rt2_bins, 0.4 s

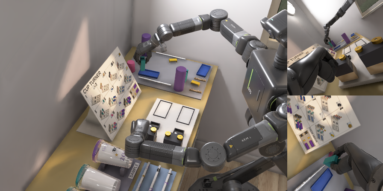R 524 -477 952, 2 -18 -98, 100 8 0, 18, tips 14 29 124, 23 62 126, 6 62 125, -10 43 56, -22 42 51. L 536 37 917, -16 -52 -84, 18 82 -54, 0, tips 21 -44 80, 17 -51 125, 6 -43 75, -10 -40 67, -22 -39 60. Base. Camera 669 1136 2029, -8 -77 -63, -100 6 6

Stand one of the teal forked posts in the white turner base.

0 119 202 121 128 130 182 248 129 129 127 128 127 127 128 128 128 128 128 128 128 128 128 128 128 128 128 128 128 255 128 128 128 128 128 128 128 128 128 128 128 128 128 128 128 128 128 128
